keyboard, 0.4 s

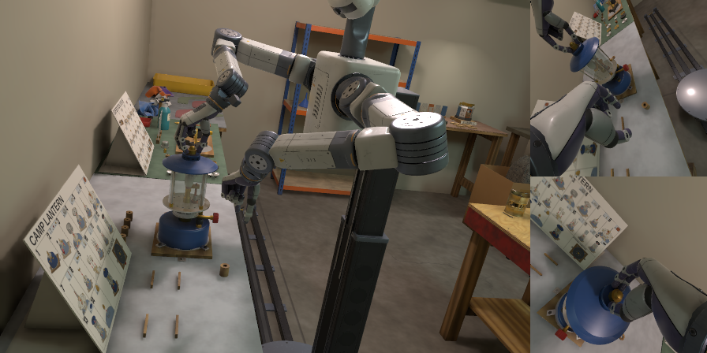R -156 407 1310, 0 100 1, -94 1 -35, 24, tips 13 26 124, 24 65 125, 6 66 125, -10 43 56, -22 42 51. L 13 476 1059, 0 100 0, 40 0 -92, 27, tips 15 -18 125, 15 -76 125, 6 -43 74, -10 -40 66, -21 -39 60. Base. Camera 1538, 5 33 94, 99 -15 0

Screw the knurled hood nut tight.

R> d1 q37 z4 thumb 1 0 0 index 0 1 0 middle 0 1 0 ring 0 -2 5 little 0 -1 4 L> x1
